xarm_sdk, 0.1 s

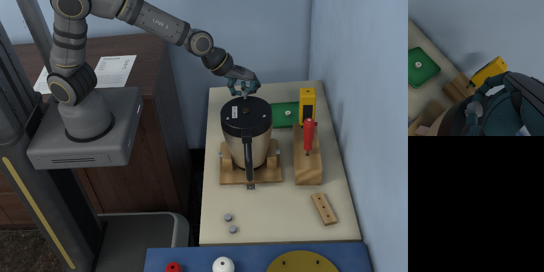R 517 34 214, 0 0 -100, 100 1 0, 6, tips 14 26 89, 19 52 91, 6 39 51. Base. Camera 550 -928 952, -13 73 -67, 99 6 -13
arm.set_servo_cartesian([516.7, 33.5, 213.9, -179.9, 0.1, 90.4])
arm.set_gripper_position(68)
arm.move_thumb(13.9, 26.4, 89.4)
arm.move_index(18.6, 52.3, 91.4)
arm.move_middle(5.6, 38.6, 51.2)
base.move(0.0, 0.0, 0.0)

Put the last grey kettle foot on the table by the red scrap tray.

arm.set_servo_cartesian([510.9, 37.8, 215.6, -179.9, 0.1, 90.4])
arm.set_gripper_position(0)
arm.move_thumb(14.9, 33.3, 86.9)
arm.move_index(16.6, 42.3, 85.9)
arm.move_middle(5.6, 38.4, 51.7)
